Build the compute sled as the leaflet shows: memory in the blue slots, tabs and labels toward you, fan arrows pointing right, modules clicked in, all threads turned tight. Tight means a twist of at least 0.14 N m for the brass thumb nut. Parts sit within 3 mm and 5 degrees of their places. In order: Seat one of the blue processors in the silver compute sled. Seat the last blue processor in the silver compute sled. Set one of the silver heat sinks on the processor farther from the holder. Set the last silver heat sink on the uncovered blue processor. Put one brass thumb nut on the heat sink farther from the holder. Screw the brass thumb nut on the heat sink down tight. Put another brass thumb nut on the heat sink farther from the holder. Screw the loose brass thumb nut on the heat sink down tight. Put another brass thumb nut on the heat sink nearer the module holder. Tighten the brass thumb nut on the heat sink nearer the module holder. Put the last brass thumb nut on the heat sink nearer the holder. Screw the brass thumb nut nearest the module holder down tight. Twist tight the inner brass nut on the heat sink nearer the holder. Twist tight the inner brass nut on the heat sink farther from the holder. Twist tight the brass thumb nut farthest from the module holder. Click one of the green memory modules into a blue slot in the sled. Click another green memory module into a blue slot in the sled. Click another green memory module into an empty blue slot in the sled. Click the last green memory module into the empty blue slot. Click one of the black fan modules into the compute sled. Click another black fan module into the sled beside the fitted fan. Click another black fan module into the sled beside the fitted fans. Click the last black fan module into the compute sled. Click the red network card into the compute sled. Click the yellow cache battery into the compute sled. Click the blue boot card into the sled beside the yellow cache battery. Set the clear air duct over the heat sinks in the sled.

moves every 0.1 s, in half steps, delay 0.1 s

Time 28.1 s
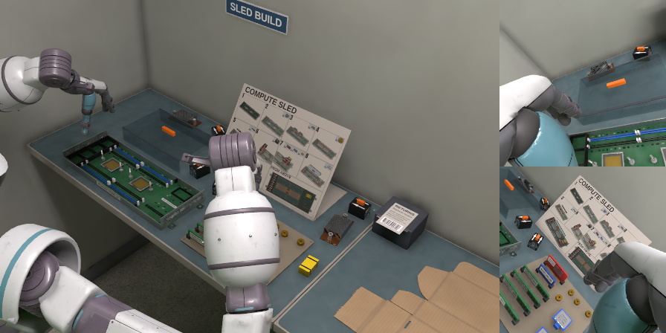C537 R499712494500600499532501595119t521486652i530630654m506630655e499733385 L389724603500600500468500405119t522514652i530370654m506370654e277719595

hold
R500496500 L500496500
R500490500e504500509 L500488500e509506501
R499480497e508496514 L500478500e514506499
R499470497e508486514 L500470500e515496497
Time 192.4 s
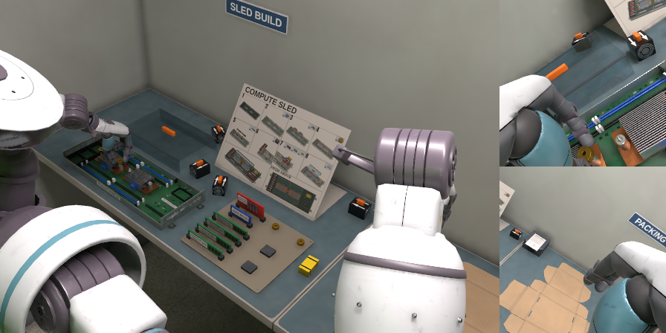C537 R565651402500600499567501574119t521486652i530630654m506630655e527677306 L399767611500600500433501426002t514458653i533426655m509445587e284668550

Lt496496500i502503500
Lt496500500i504500500
Lt496501499i505498499
Lt499503499i502496499
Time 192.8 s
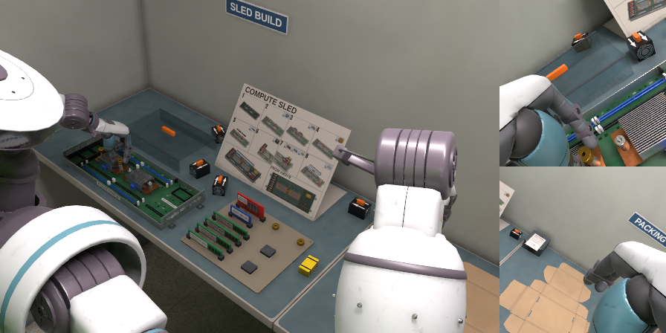C537 R565651402500600499567501574119t521486652i530630654m506630655e527677306 L399767611500600500433501426000t507455653i537429656m509445587e284668550

Lt505507500i496493500
Lt511509500i489492500
Lt514508500i486493500
Lt511503500i489498500
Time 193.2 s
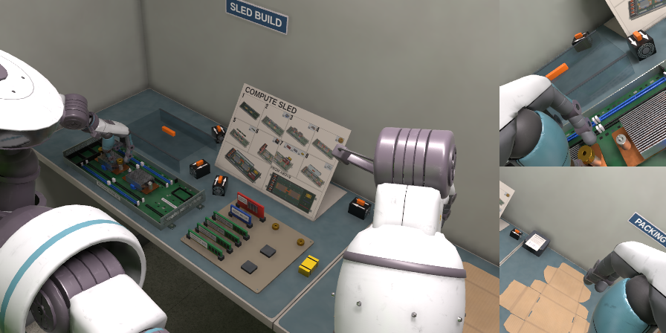C537 R565651402500600499567501574119t521486652i530630654m506630655e527677306 L399767611500600500433501426006t511460653i534422655m509445587e284668550

Lt507496499i495505499
Lt503489498i499512498
Lt502486497i501513497
Lt499489497i502512497
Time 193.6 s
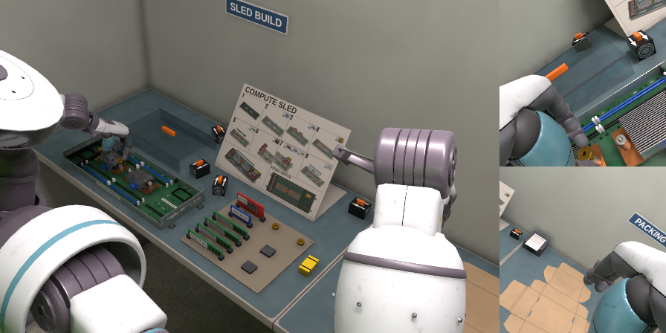C537 R565651402500600499567501574119t521486652i530630654m506630655e527677306 L399767611500600500433501426006t522461652i524423655m509445587e284668550

Lt498489497i503512497
Lt497488498i504512497
Lt497488498i505512497
Lt498487498i505513497
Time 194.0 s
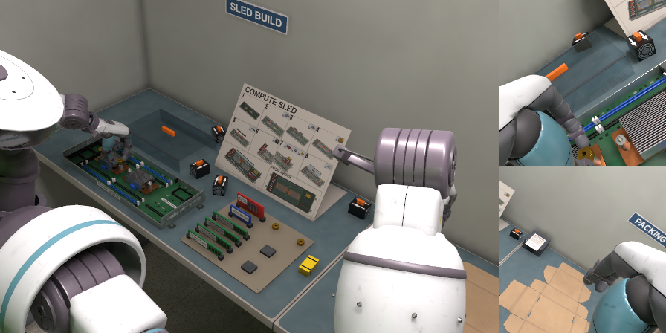C537 R565651402500600499567501574119t521486652i530630654m506630655e527677306 L399767611500600500433501426004t519459652i526424655m509445587e284668550

Lt498486497i504513496
Lt499486498i503514497
Lt500486498
Lt502486498i500513497
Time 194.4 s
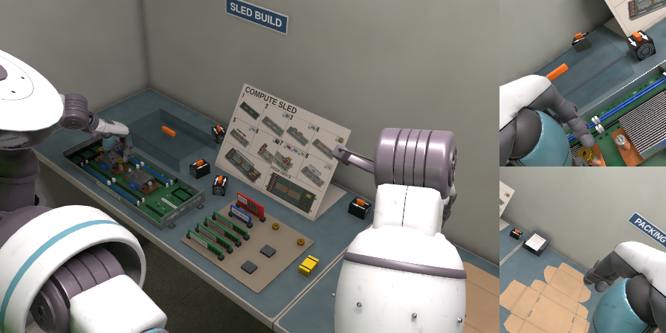C537 R565651402500600499567501574119t521486652i530630654m506630655e527677306 L399767611500600500433501426000t512456653i533428655m509445587e284668550

Lt497499500i503501500
Lt496501500i505498500
Lt496503500i503496500
Lt502506500i499494500
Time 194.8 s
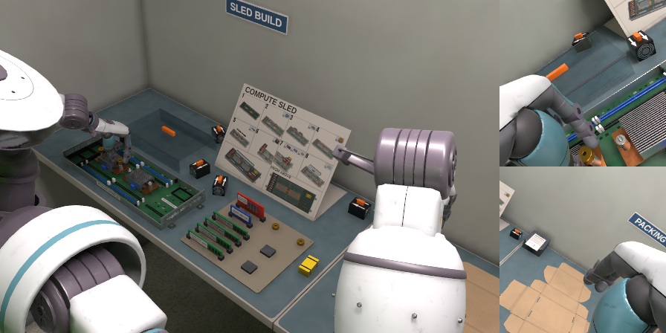C537 R565651402500600499567501574119t521486652i530630654m506630655e527677306 L399767611500600500433501426000t507454653i538430655m509445587e284668550

Lt509508500i492492500
Lt514508500i487492500
Lt513505499i487496499
Lt508499499i492502499
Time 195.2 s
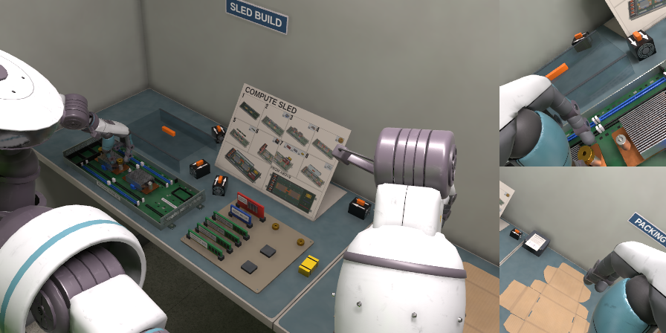C537 R565651402500600499567501574119t521486652i530630654m506630655e527677306 L399767611500600500433501426008t514462653i532421655m509445587e284668550

L500502500t504492498i498509498
Lt502487498i501513498
Lt499488498i502512498
Li502512497
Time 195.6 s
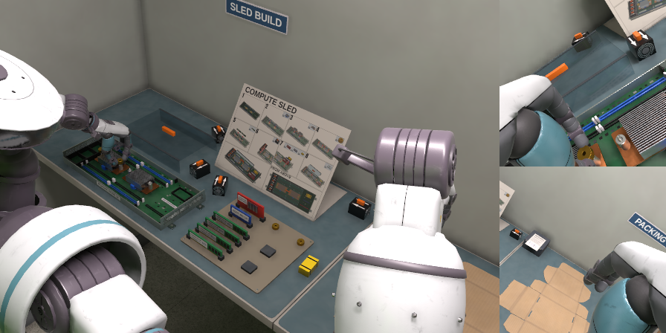C537 R565651402500600499567501574119t521486652i530630654m506630655e527677306 L399767611500600500433501426005t522460652i524424655m509445587e284668550

Lt498489497i503512496
Lt497488497i504512496
Lt497487497i505513496
Lt497486498i505513497
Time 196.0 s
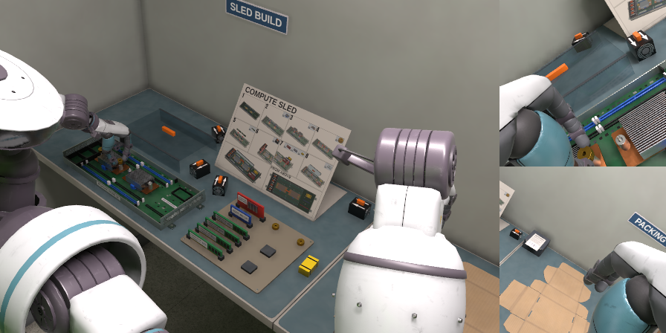C537 R565651402500600499567501574119t521486652i530630654m506630655e527677306 L399767611500600500433501426004t519459653i526424655m509445587e284668550

Lt498485498i504514497
Lt499485498i502514497
Lt501485497i500514496
Lt497497500i502502500
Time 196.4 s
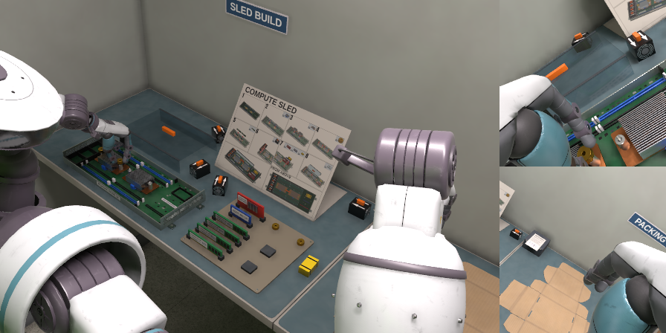C537 R565651402500600499567501574119t521486652i530630654m506630655e527677306 L399767611500600500433501426000t510455653i535429655m509445587e284668550

Lt496501500i504499500
Lt496502500i504497500
Lt500504500i501495500
Lt506507500i494493500
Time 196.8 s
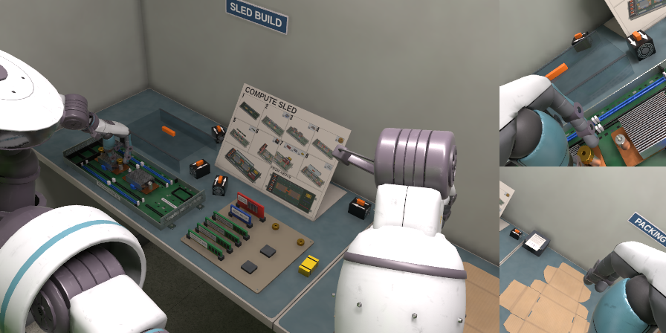C537 R565651402500600499567501574119t521486652i530630654m506630655e527677306 L399767611500600500433500426000t506455653i539429655m509445587e284668550

Lt513509500i488492500
Lt514507500i486494500
Lt510502499i491499499
Lt505494499i496506499
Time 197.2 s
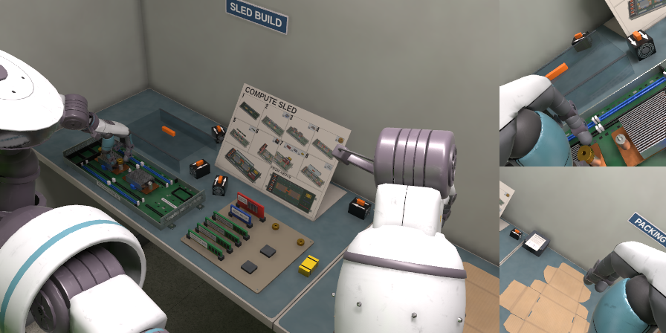C537 R565651402500600499567501574119t521486652i530630654m506630655e527677306 L399767611500600500433501426010t517463653i528420655m509445587e284668550

Lt503488498i500512498
Lt502487498i501513498
Lt499489497i502512497
Lt498489497i503512496
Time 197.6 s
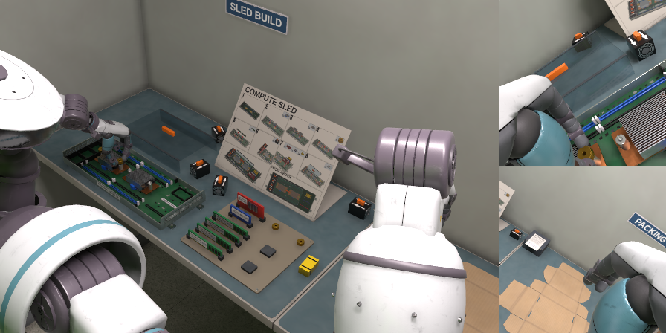C537 R565651402500600499567501574119t521486652i530630654m506630655e527677306 L399767611500600500433501426005t522460653i524423655m509445587e284668550

Lt497488497i504512496
Lt497488497i505513496
Lt498486498i505513497
Lt498486498i504513497
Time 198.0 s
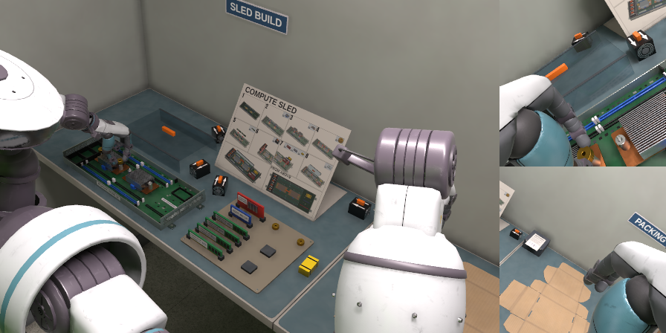C537 R565651402500600499567501574119t521486652i530630654m506630655e527677306 L399767611500600500433501426003t517459653i528425655m509445587e284668550

Lt499486498i502513497
Lt501486498i501513497
hold
Lt496499500i503500500
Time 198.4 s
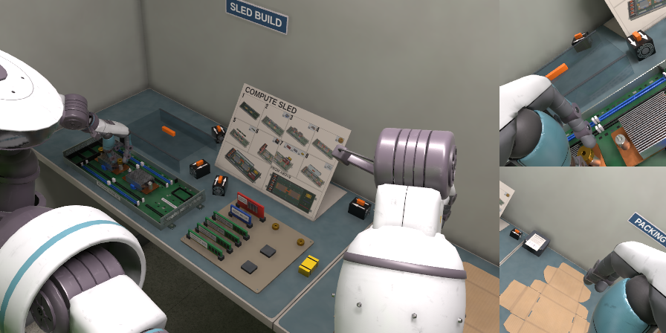C537 R565651402500600499567501574119t521486652i530630654m506630655e527677306 L399767611500600500433501426000t510454653i536429655m509445587e284668550

Lt495502500i505498500
Lt497503500i503496500
Lt503506500i497494500
Lt510508500i490492500
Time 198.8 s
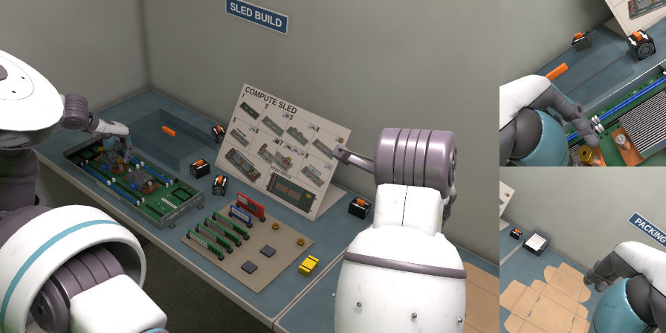C537 R565651402500600499567501574119t521486652i530630654m506630655e527677306 L399768611500600500433501426000t505455653i540428655m509445587e284668550

Lt514508500i486493500
Lt512504499i489497499
Lt507498499i494503499
Lt504490498i499510498
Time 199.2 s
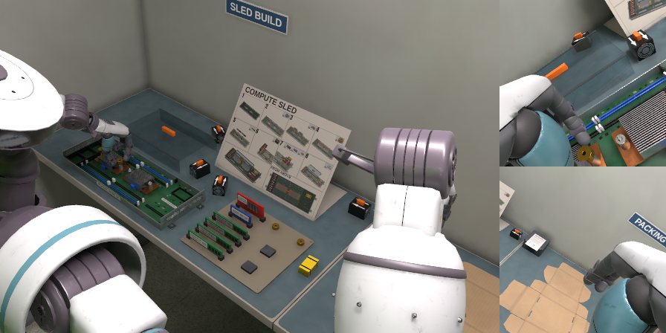C537 R565651402500600499567501574119t521486652i530630654m506630655e527677306 L399767611500600500433501426010t519463653i526420655m509445587e284668550

Lt502487498i501513498
Lt499489498i502512498
Lt498489497i502512497
Li503512496
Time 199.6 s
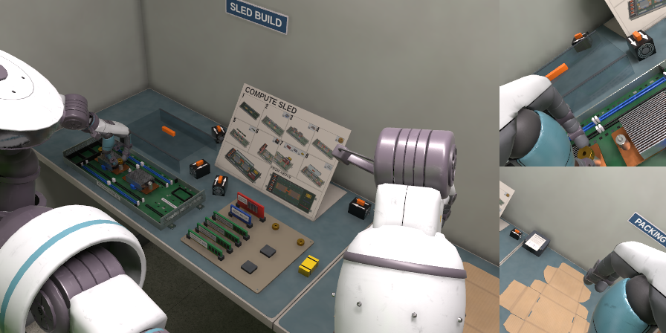C537 R565651402500600499567501574119t521486652i530630654m506630655e527677306 L399767611500600500433501426005t521460653i524424655m509445587e284668550

Lt497488497i504512496
Lt497487497i505513496
Lt497486498i505513497
Lt498485498i504514497
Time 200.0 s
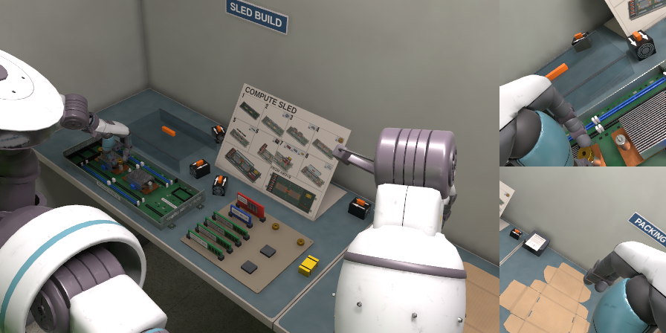C537 R565651402500600499567501574119t521486652i530630654m506630655e527677306 L399767611500600500433501426004t517459653i529425655m509445587e284668550

Lt499485498i502514497
Lt501485497i500513496
Lt496498500i502501500
Lt496501500i504498500
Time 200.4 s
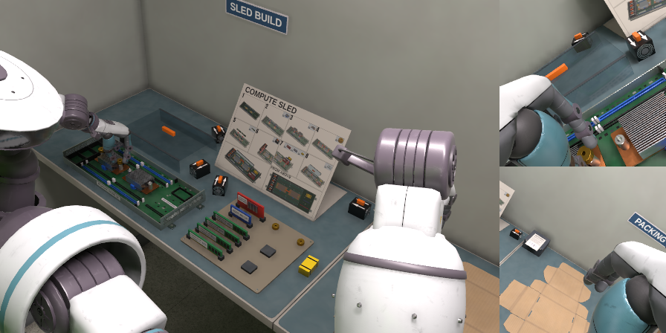C537 R565651402500600499567501574119t521486652i530630654m506630655e527677306 L399767611500600500433501426000t509454653i536430655m509445587e284668550

Lt497502500i504497500
Lt501505500i500495500
Lt507508500i493492500
Lt513509500i487492500
